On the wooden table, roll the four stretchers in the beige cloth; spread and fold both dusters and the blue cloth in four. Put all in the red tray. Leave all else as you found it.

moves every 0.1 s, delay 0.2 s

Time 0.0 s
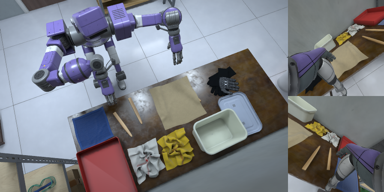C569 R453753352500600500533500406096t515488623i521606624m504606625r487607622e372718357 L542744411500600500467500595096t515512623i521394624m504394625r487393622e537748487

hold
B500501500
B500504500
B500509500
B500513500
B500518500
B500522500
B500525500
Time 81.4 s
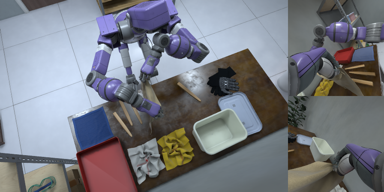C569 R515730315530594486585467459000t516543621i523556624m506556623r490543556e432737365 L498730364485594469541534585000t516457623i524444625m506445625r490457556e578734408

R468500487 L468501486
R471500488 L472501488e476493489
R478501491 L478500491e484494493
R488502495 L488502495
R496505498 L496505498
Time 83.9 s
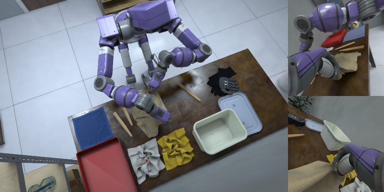C569 R532773320511599495589488457000t516543621i523556624m506556623r490543556e443752366 L516773369495599489543512589000t516457623i524444625m506445625r490457556e593755423

R523521507 L522521507502500499500
R522521507501500502500 L521521507502500499500
R521520507501500502500 L521520507503500499500
R522519508501500503500 L522519507503500499500e513501522
R522518508 L521517507503500498500
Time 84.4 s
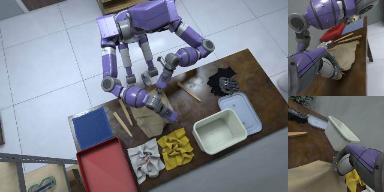C569 R543783323507600497590492457000t516543621i523556624m506556623r490543556e453755367 L526783372496600493544508590000t516457623i524444625m506445625r490457556e600759435

R521515507501500502500 L520516507
R519513506501500502500 L518513506502500499500
R519511506 L518511506
R517510506500500501500 L517510506
R515509505e514498503 L516509505
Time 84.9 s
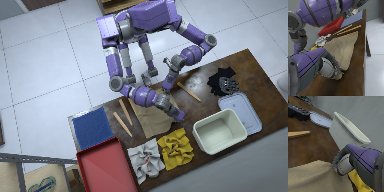C569 R554791327503600498590496457000t516543621i523556624m506556623r490543556e464756369 L537791376498600497544504590000t516457623i524444625m506445625r490457556e605760445

R515507505 L515508505501500499500
R514505505 L514506505
R511505504 L511504504
R508503502 L508502502
R504501501 L504501501
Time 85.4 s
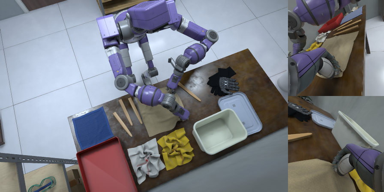C569 R561795330503600498590497457000t516543621i523556624m506556623r490543556e470756371 L544795378499600497544503590000t516457623i524444625m506445625r490457556e608759453

hold
hold
hold
L500501500
R500501500
R500502500 L500502500
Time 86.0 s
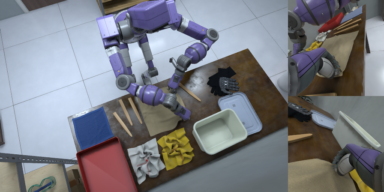C569 R562795330503600498590497457000t516543621i523556624m506556623r490543556e471756371 L545795379499600497544503590000t516457623i524444625m506445625r490457556e609759454

R500503500 L500502500
R501501500t500504499i500497499r500500501 L500501501t500493497i499505498m500504498r500500501
R503498499t500498501i500501500m500501500r500498504 L501499502t500500499i500501499m500499499r500502504
R504497498t499489502i500507501m500508501r500499506 L502498503t499508501i500496500m500494500r500503507
R504498499t499486503i500508502m500509502r500498508 L502499504t499514502i500491501m500490501r500501506
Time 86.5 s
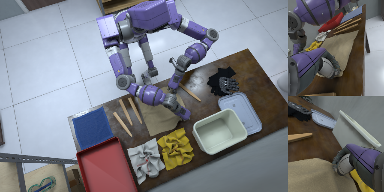C569 R562795329503600498590497457000t516543622i523556624m506556623r490543557e472756372 L545795379499600497544503590000t516458623i524444625m506445624r490458557e609759455

R503500499i501507501r500498507 L501499503t499511502i500493501m500493501r500501506
R503500498t500491501i501506500m500506501 L501500503t500510501i500492501m500492501r500500504
R503500498i500504500 L502500503t500504500i500497500m500497500
R503500499t500494500i500505500m500506500 L502500503t500507500i500494500m500494500
R503500499t500497500i500503500m500503500 L502500503t500503500i500498500m500497500
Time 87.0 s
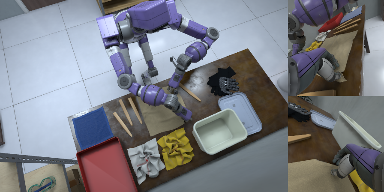C569 R564795329503600498590497457025t515527624i524567625m506567625r490540566e474755372 L546795381499600497544503590024t515472625i524434626m506434625r490460565e609758457

R503500498t500494500i500505500m500505500 L501500503t500507500i500493500m500493500
R503500498t500496500 L501500503t500503500i500497500m500497500
R503499499t500494500i500506500m500506500 L501500503t500507500i500493500m500494500
R503500499t500497500i500503500m500503500 L502500503t500503500i500497500m500497500
R503500498t500494500i500506500m500505500 L502500503t500507500i500494500m500494500
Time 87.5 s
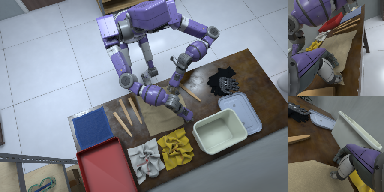C569 R565795328503600498590497457039t515520624i524574625m506574625r490540566e477754373 L547795382499600497544503590037t515479624i524427626m506427625r490460566e610757458

R503500498i500504500m500504500 L501500503
hold
hold
hold
R497496501501500501500i500501500 L501495500500501500500
